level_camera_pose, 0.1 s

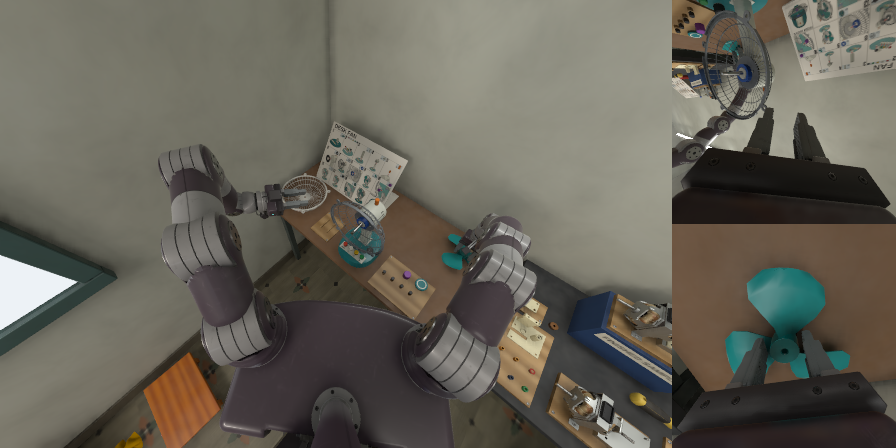R 546 868 421, 1 100 1, -74 0 67, 50. L -113 595 498, 94 21 29, -21 -32 92, 30. Base. Camera 903, 0 84 55, 100 0 0
R637717355501600501426500567050 L472649375594521529479468592030 B500500500

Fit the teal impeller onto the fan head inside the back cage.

R636717355501600501426500567010
